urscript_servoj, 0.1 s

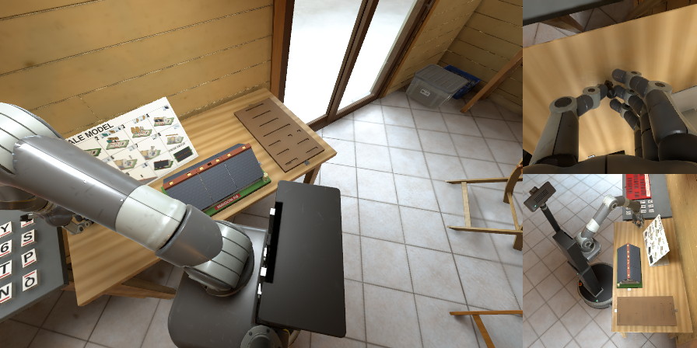R joints 12 49 8 90 -31 46 58, 682 -95 27, 6 -11 -99, 46 -88 13, 8, tips 0 -16 175, 30 12 177, 0 16 178, -30 11 177. Torso joints 768. Base. Head -80 57. Camera -48 87 810, 9 -54 -83, -99 -17 0
servoj([0.2022, 0.8488, 0.1365, 1.5635, -0.5404, 0.7964, 1.0179])
rq_move(242)
set_thumb([0.000, -0.016, 0.175])
set_index([0.030, 0.012, 0.177])
set_middle([0.000, 0.016, 0.178])
set_ring([-0.030, 0.011, 0.177])
set_torso([0.768])
set_base([0.000, 0.000, 0.0000])
set_head([-1.4014, 0.9875])

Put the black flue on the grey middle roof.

servoj([0.2034, 0.8341, 0.1381, 1.5667, -0.5394, 0.8091, 1.0098])
rq_move(255)
set_thumb([0.000, -0.010, 0.173])
set_index([0.030, 0.010, 0.176])
set_middle([0.000, 0.009, 0.176])
set_ring([-0.030, 0.010, 0.177])
set_base([0.000, 0.000, 0.0004])
